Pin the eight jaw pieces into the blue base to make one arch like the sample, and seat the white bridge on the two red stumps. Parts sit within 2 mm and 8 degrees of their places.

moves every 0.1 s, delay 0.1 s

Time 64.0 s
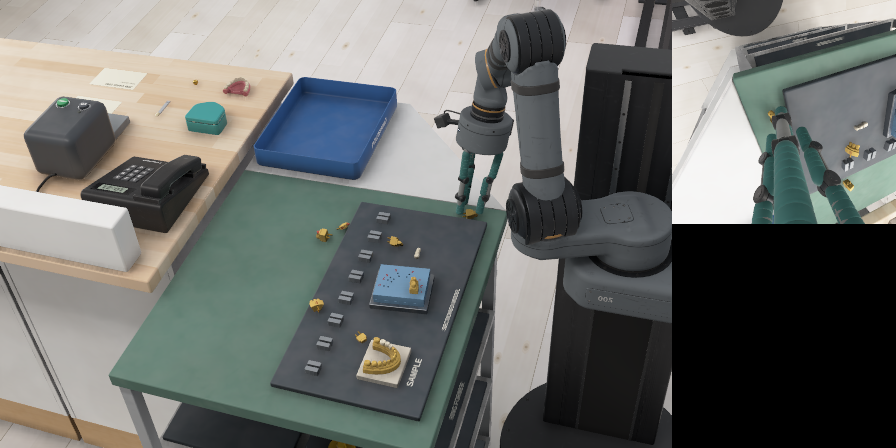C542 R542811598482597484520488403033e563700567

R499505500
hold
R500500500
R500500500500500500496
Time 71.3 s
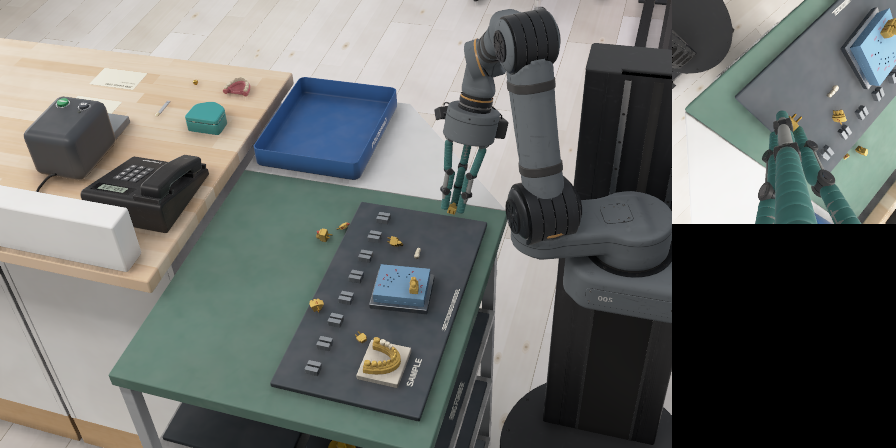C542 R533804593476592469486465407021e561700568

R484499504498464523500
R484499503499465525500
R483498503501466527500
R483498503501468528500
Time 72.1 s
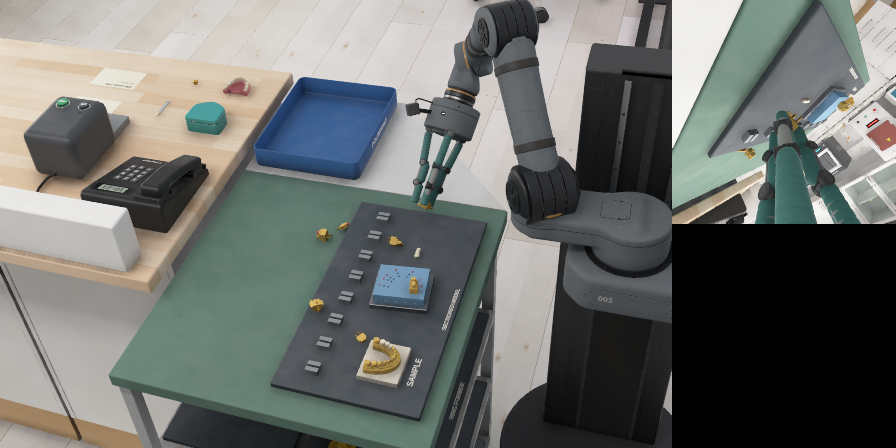C542 R518803596460567437586504449021e559712599

R483499503504476535500
R484498502505477536500
R484499502506479537500
R483499503506482537500
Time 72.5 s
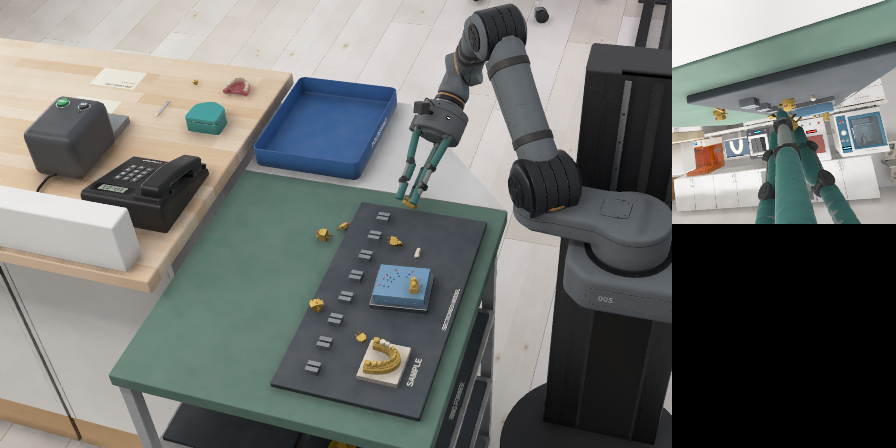C542 R511802597455549426583553485021e556721613

R482499503506483539500e491530520
R483499502506485540500e490535516
R483501501506488540500e491534515
R484503502506490537500e490535512
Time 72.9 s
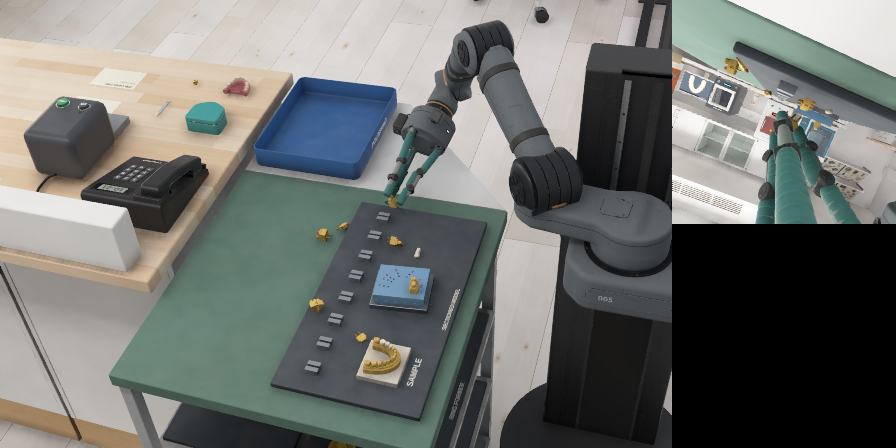C542 R503802599451529417540591508021e552735622

R490506502505494525500
R495508500502498512500
R499505499501500504500
hold
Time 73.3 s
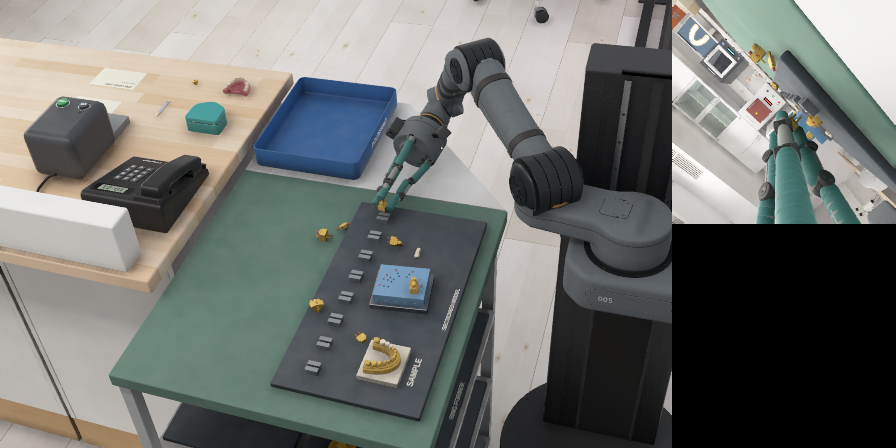C542 R499804599451518415508598516021e549746626

R500500500
hold
hold
hold
hold
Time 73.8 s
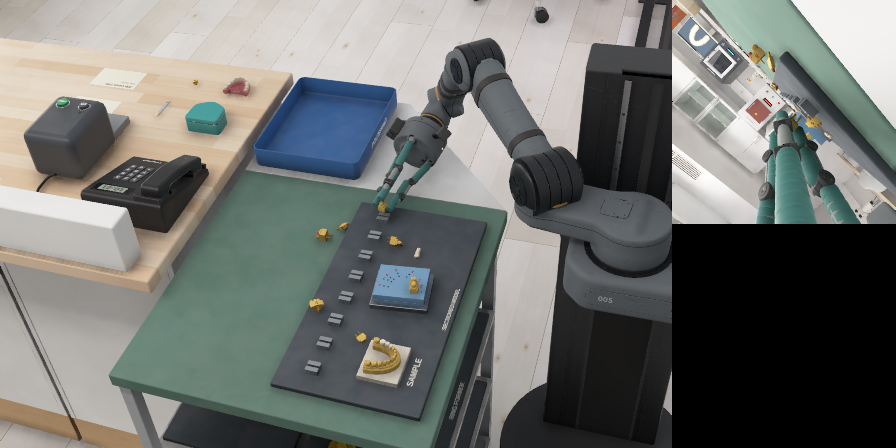C542 R499804599451518415508598516021e549746626

R500501500500499500500
R500502500500497501500
R500503500500496501500
R500504500
R500504500500499500500
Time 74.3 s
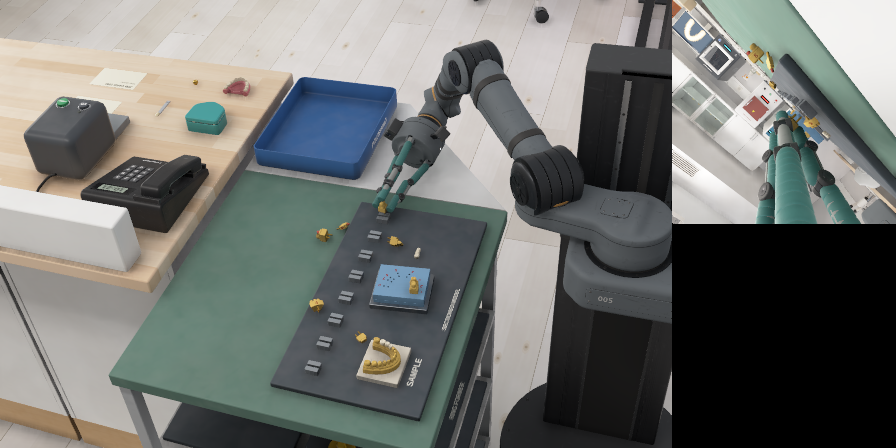C542 R499805599454518413507598517021e548748627

R500503500
R500503500e499506498
R500504500e499508497
R500506500
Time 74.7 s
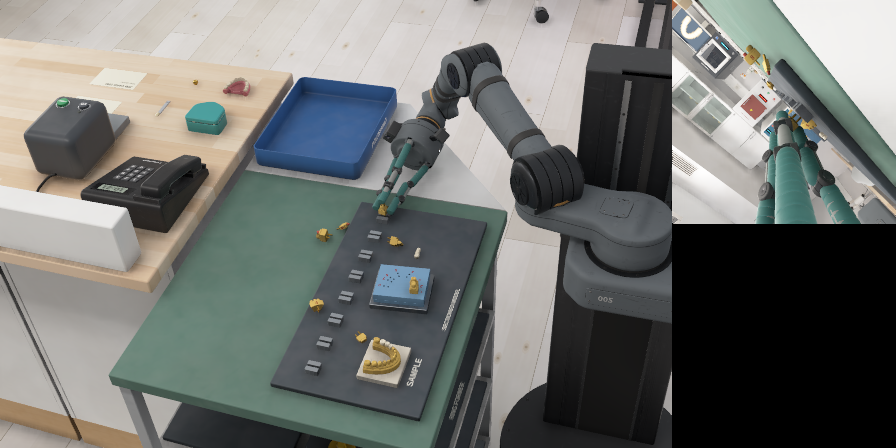C542 R499807599454518413507598516021e547750627

R500505500
R500503500
hold
hold
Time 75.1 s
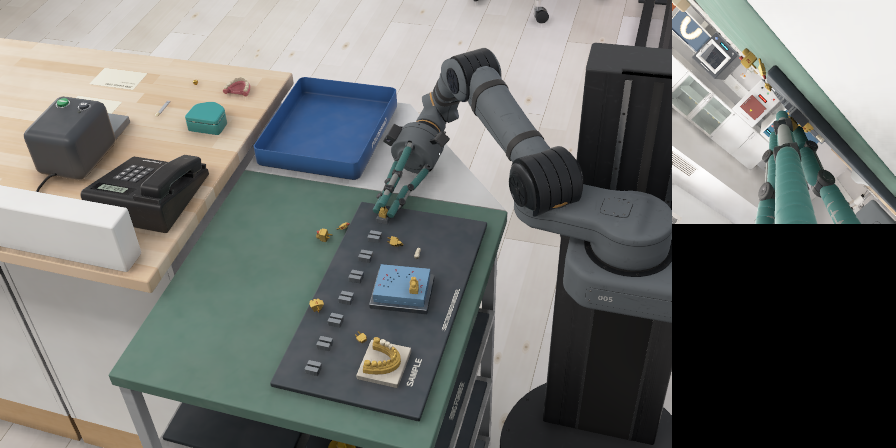C542 R499809599454518413507598517021e547752626

R500500500500500500510
R500500500500500500507
hold
hold
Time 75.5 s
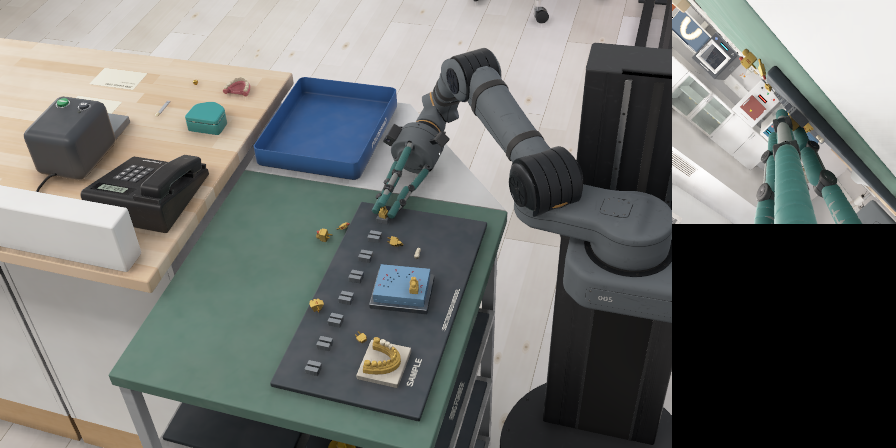C542 R499809599454518413507598517028e547752626

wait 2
R500499500
R500493500
R500487500501500498500
R500484500505501491500
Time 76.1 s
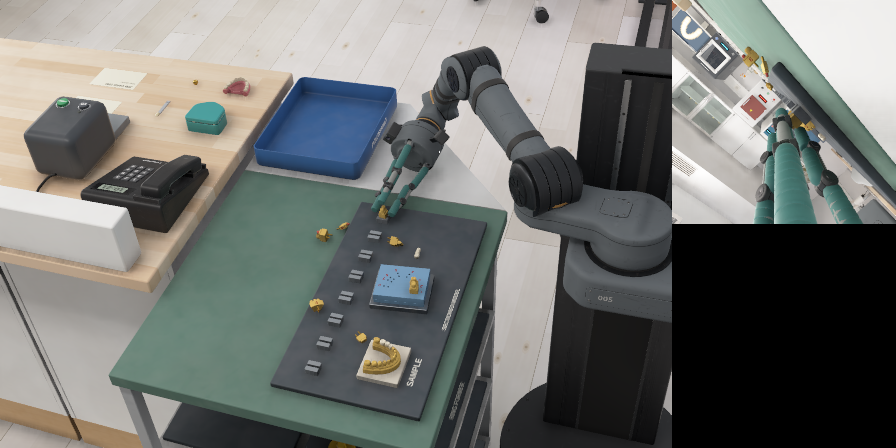C542 R499807599454518413507598517028e547751626

R500485501510503483500
R500489501515506476500
R501495500517508473500
R501498500518510472500
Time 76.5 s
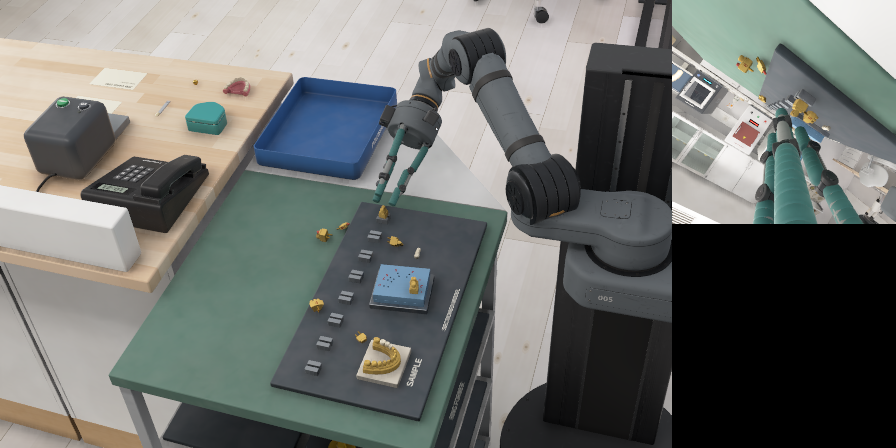C542 R499801600458545422536588531028e547735616

R500499501519512472500
R500500500520513473500
R500500500520515475500
R499500500521517477500
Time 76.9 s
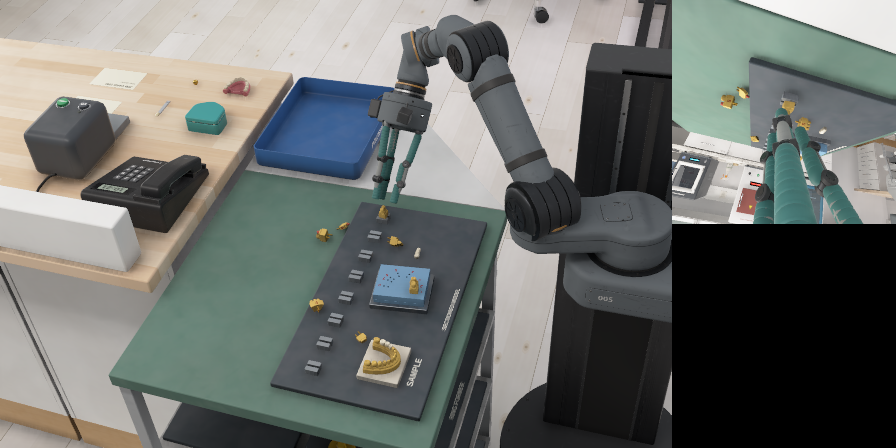C542 R500801600472580446574554541028e545719594

R500501500523518478500
R500502499524519480500
R499502499523518483500
R499502499519515487500
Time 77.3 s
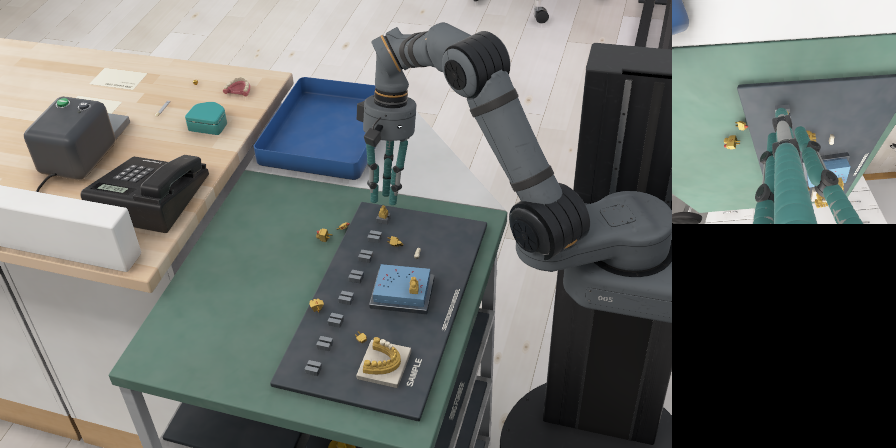C542 R499801599490598482595515528028e542711571

R499503500514510492500
R500503501508505496500
hold
hold
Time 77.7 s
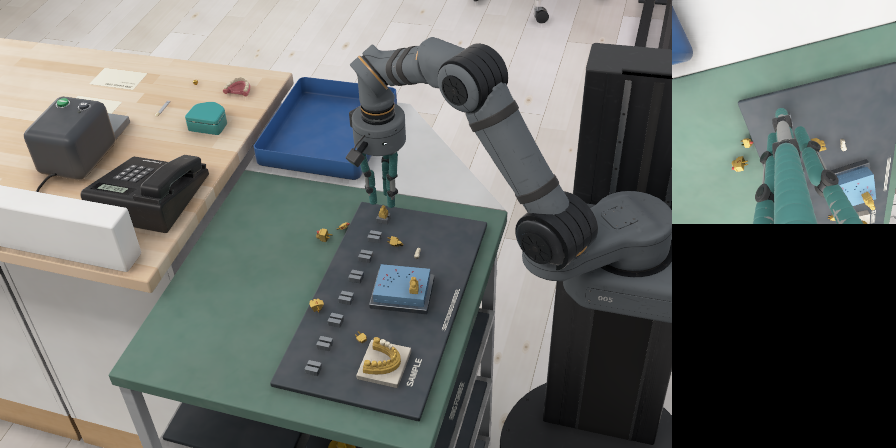C542 R499802600500600500599500517028e539710560

R500504499499502500500
R500509498499504500500
R501514499
R500516500500501500500
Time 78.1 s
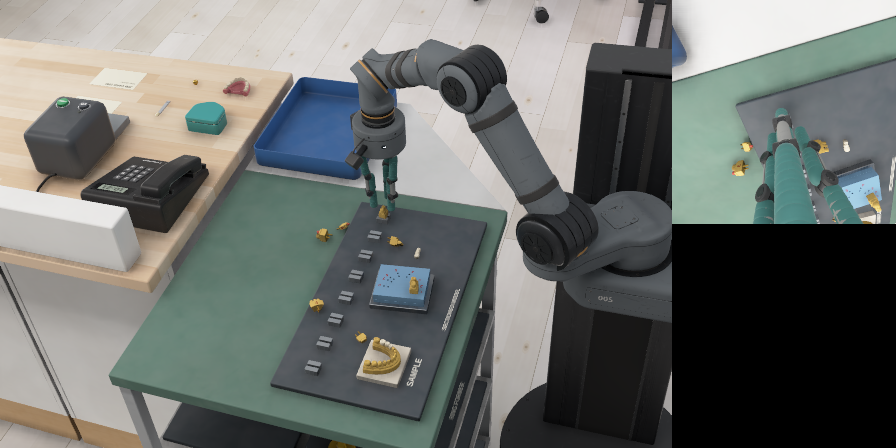C542 R499805599500600500599500513028e538711560

R500512500
R500506500
R500502500
R500501500
